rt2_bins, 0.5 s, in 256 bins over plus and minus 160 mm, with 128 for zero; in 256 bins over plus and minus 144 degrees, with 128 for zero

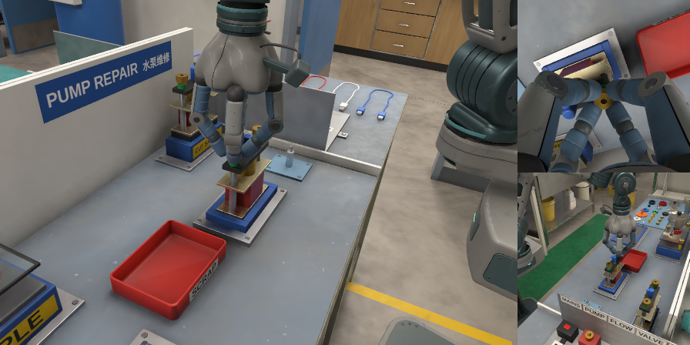R 487 318 142, 0 0 -100, 82 57 0, 14, tips 0 -16 156, 17 0 157, 0 17 157, -16 0 157. Camera 186 699 408, 47 -70 -54, -80 -60 7

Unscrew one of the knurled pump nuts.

0 128 128 128 128 128 185 255 128 128 128 128 128 128 128 128 128 128 128 128
